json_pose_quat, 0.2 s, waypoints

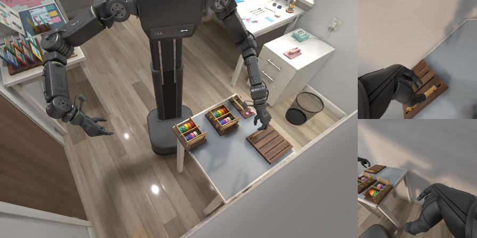R 425 -352 252, -35 53 -77, 92 35 -18, 39, tips 12 4 104, 12 74 105, 5 37 62, -8 34 56, -18 33 50. L 481 395 97, 1 -1 -100, -94 -35 -1, 18, tips 12 -25 105, 20 -55 105, 5 -55 105, -8 -34 56, -18 -33 50. Base. Camera 906 -140 986, -53 12 -84, 21 98 1
{"right": {"position": [0.425, -0.352, 0.252], "rotation": [0.317, -0.559, -0.757, -0.116], "gripper": 0.039, "thumb": [0.012, 0.004, 0.104], "index": [0.012, 0.074, 0.105], "middle": [0.005, 0.037, 0.062], "ring": [-0.008, 0.034, 0.056], "little": [-0.018, 0.033, 0.050]}, "left": {"position": [0.481, 0.395, 0.097], "rotation": [0.000, 0.823, -0.568, 0.007], "gripper": 0.018, "thumb": [0.012, -0.025, 0.105], "index": [0.020, -0.055, 0.105], "middle": [0.005, -0.055, 0.105], "ring": [-0.008, -0.034, 0.056], "little": [-0.018, -0.033, 0.050]}, "base": [0.000, 0.000, 0.000]}

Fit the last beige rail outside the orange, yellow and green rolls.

{"right": {"position": [0.425, -0.351, 0.252], "index": [0.012, 0.075, 0.105], "middle": [0.005, 0.037, 0.063], "ring": [-0.008, 0.034, 0.055], "little": [-0.017, 0.033, 0.050]}, "left": {"position": [0.488, 0.438, 0.064], "rotation": [-0.002, 0.826, -0.564, 0.006], "thumb": [0.012, -0.024, 0.105], "middle": [0.005, -0.054, 0.105]}}
